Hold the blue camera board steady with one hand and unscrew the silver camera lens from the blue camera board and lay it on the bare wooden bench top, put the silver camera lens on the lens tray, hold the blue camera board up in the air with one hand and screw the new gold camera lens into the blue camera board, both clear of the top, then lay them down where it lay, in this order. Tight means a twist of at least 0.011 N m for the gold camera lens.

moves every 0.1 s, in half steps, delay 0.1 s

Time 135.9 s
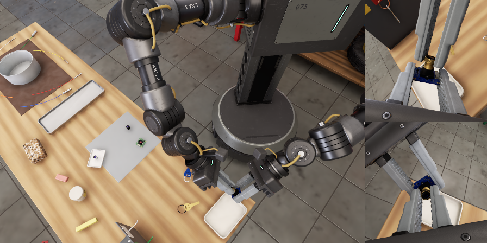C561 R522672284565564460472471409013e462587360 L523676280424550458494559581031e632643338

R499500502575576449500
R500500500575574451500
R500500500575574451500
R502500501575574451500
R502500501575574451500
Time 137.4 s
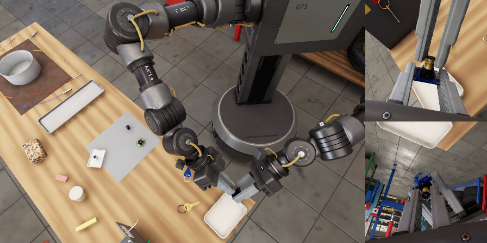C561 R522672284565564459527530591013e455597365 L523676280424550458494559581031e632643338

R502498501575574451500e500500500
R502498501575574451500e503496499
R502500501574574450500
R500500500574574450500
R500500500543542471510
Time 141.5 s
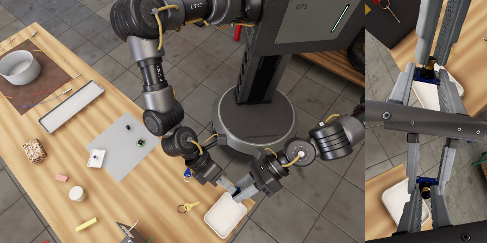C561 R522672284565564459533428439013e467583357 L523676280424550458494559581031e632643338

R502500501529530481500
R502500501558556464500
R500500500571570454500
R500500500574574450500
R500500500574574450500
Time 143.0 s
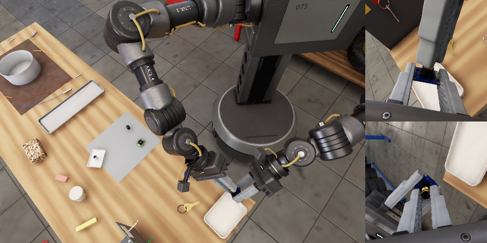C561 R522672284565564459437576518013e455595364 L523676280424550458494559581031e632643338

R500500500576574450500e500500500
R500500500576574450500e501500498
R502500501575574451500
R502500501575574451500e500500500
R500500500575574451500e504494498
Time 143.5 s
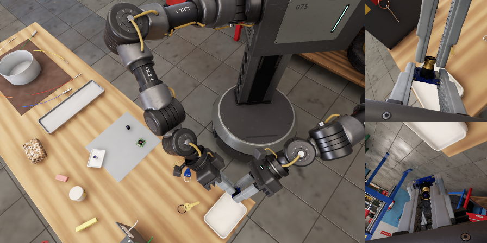C561 R522672284565564459506549587013e454597365 L523676280424550458494559581031e632643338

R500500500575574451500e504494498
R502500501575574451500
R502500501575574451500e501498498
R500500500575574451500
R500500500574572450500
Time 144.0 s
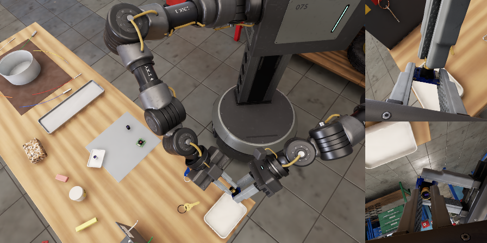C561 R522672284565564459568474568013e455597365 L523677280424550458494559581031e632643338

R502500501565564456510
R500500500517516489507e503494499
R502500501461460527500e515472491
R503498499430430545500
R502498501425426549500
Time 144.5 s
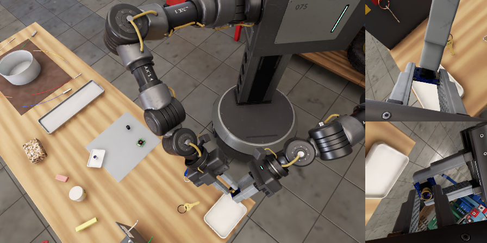C561 R522672284565564459576447538020e455596364 L523676280424550458494559581031e632643338

R499500502424426550500
R500498500424426550500
R500500500424424550500e520474487
R500498500425426549500
R500500500425426549500
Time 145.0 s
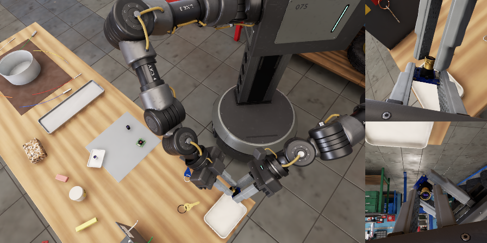C561 R522672284565564459535522591020e459590362 L523676280424550458494559581031e632643338

R500500500426426550500e512488493
R500500500425426551500
R502498501424426550500
R502500501425426549500
R500500500425426549500
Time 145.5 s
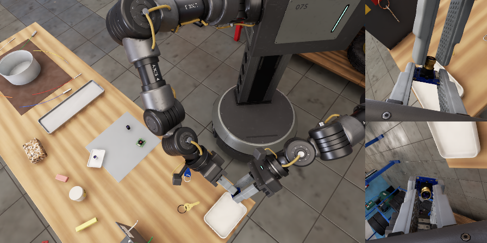C561 R522672284565564459466572560020e463586360 L523677280424550458494559581031e632643338

R500500500425426549500
R500500500425426549500e507494497
R500498500424424550500e500502500
R500500500424426550500e495504504
R500500500424426550500
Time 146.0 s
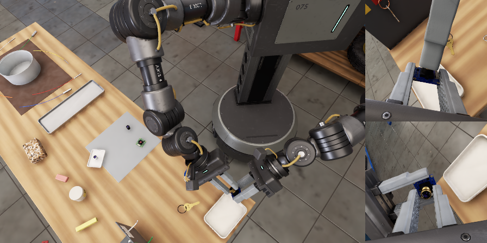C561 R522672284565564459424553462020e466583358 L523676280424550458494559581031e632643338

R502500501425426549500e501500498
R502498501426426550500e496502502
R500500500426426550500e496502502
R500500500425426549500e496504502
R500500500425426549500
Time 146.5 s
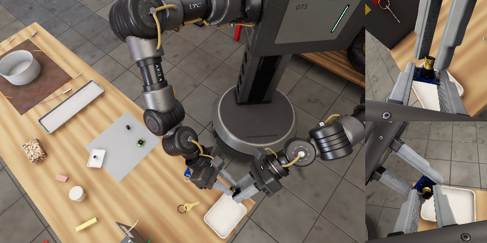C561 R522672284565564459465478409020e466583358 L523676280424550458494559581031e632643338

R500500500425426549500e500500500
R502498501430430547500
R502500501456454531500e501498498
R500498500482482512500
hold
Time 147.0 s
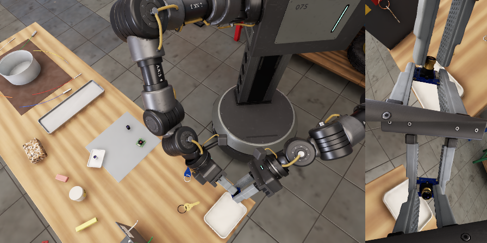C561 R523672284565564460532428438020e467583357 L523676280424550458494559581031e632643338

hold
hold
R503500499500500500489
hold
hold
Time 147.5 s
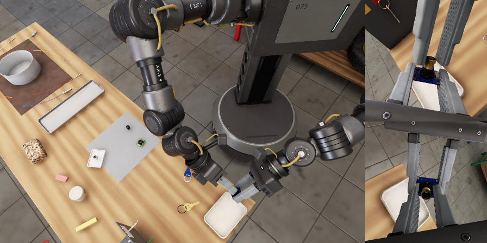C561 R523672284565564459533428440017e467583358 L523676280424550458494559581031e632643338

hold
R500500500517516489500
R500500500544544469500
R500500500565566456500
R499500502575574451500
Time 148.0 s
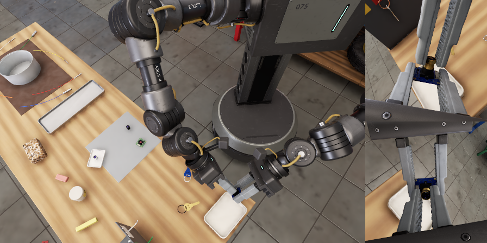C561 R523672284566564459510439421013e465584358 L523676280424550458494559581031e632643338

R500500500575574451500
R502500501575574451500
R500500500575574451500
R500500500574574450500
R500500500574574450500
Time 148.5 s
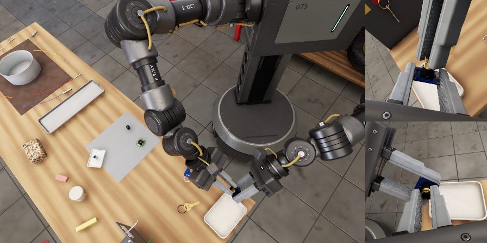C561 R523672283565564460441510420013e460589361 L523676280424550458494559581031e632643338

R501500503576574450500
R502498501575574451500
R502500501575574451500
R502500501575574451500
R500500500575574451500
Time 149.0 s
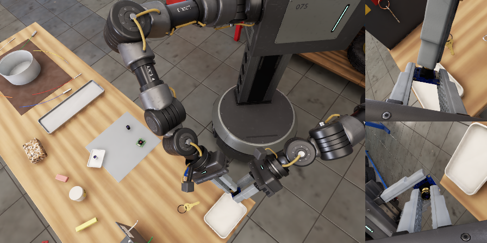C561 R523672284565564459430571499013e456594364 L523676280424550458494559581031e632643338

R500500500576574450500e495508504
R500500500574574450500
R502498501575574451500e503494499
R502498501575574451500
R502498501575572451500e504494498
